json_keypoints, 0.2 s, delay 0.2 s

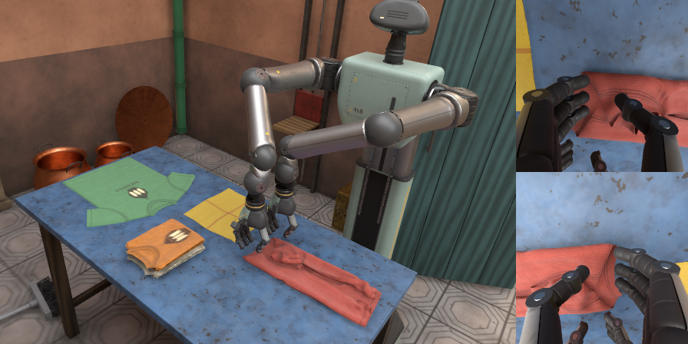R 600 -125 867, 0 1 -100, 2 -100 -1, 31, tips 0 -26 145, 23 24 147, 0 24 146, -23 24 146. L 476 -108 865, 0 -1 -100, -8 100 -1, 32, tips 0 26 145, 23 -24 146, 0 -24 146, -23 -24 147. Base. Camera 1434 511 1716, -70 -53 -48, -63 77 6
{"right": {"points": [599.9, -126.5, 987.3, 599.8, -99.5, 867.6, 600.6, -151.0, 867.1], "thumb": [0.0, -25.6, 144.7], "index": [23.0, 23.6, 146.5], "middle": [0.0, 23.6, 146.4], "ring": [-23.0, 23.8, 146.4]}, "left": {"points": [476.8, -107.0, 985.2, 474.3, -81.9, 865.1, 478.5, -133.7, 865.4], "thumb": [0.0, 25.7, 144.8], "index": [23.0, -24.2, 146.4], "middle": [0.0, -24.0, 146.4], "ring": [-23.0, -23.6, 146.6]}, "base": [0.0, 0.0, 0.000]}

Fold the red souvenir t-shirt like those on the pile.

{"right": {"points": [599.1, -124.4, 976.8, 598.2, -98.4, 856.9, 600.3, -149.7, 856.7], "thumb": [0.0, -25.5, 144.8], "index": [23.0, 23.7, 146.4], "middle": [0.0, 23.7, 146.3], "ring": [-23.0, 23.9, 146.3]}, "left": {"points": [477.0, -117.6, 973.9, 474.6, -92.5, 853.7, 478.8, -144.6, 854.1], "thumb": [0.0, 25.5, 144.8], "index": [23.0, -24.4, 146.3], "middle": [0.0, -24.1, 146.3], "ring": [-23.0, -23.7, 146.6]}}
